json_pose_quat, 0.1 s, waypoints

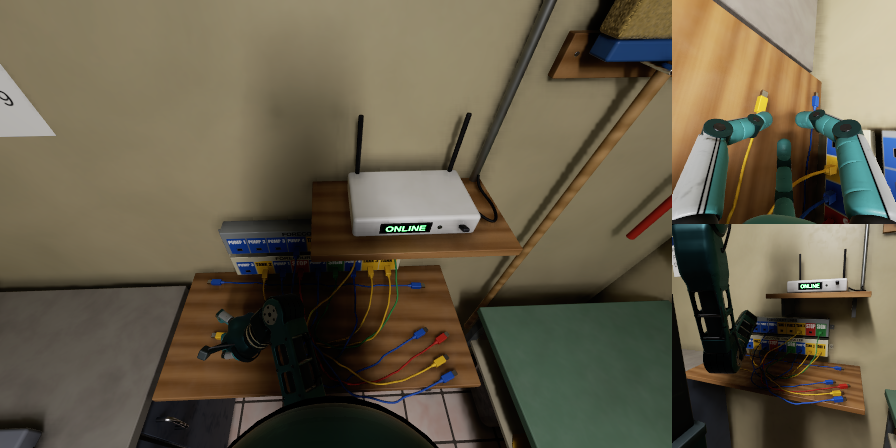R 423 257 975, 48 61 -63, 87 -28 39, 33, tips 0 -25 153, 21 12 152, -22 12 152. Base. Camera 110 -2 1678, 68 -2 -73, -3 -100 0
{"arm": {"position": [0.423, 0.257, 0.975], "rotation": [0.082, -0.679, -0.592, -0.425], "gripper": 0.033, "thumb": [0.000, -0.025, 0.153], "index": [0.021, 0.012, 0.152], "middle": [-0.022, 0.012, 0.152]}, "base": [0.000, 0.000, 0.000]}

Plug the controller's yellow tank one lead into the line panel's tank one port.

{"arm": {"position": [0.420, 0.255, 0.948], "rotation": [0.101, -0.651, -0.642, -0.391]}}
